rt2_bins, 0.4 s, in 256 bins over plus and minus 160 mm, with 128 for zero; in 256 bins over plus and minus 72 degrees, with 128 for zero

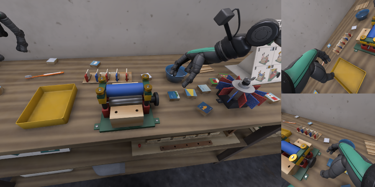R 476 -194 140, -17 51 -84, 98 10 -14, 69, tips 15 5 125, 23 89 126, 6 89 125, -10 40 66, -22 39 59. L 500 299 245, -1 2 -100, -90 43 1, 40, tips 15 -19 124, 24 -74 126, 6 -74 125, -10 -40 66, -22 -39 60. Base. Head -7 36. Camera 162 -11 394, 69 -10 -71, -12 -99 2

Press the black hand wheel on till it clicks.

0 140 72 183 93 114 154 73 128 128 128 128 128 128 128 128 128 128 128 128 128 128 128 128 128 128 128 128 128 149 128 128 128 128 128 128 128 128 128 128 128 128 128 128 128 128 128 128 128 128
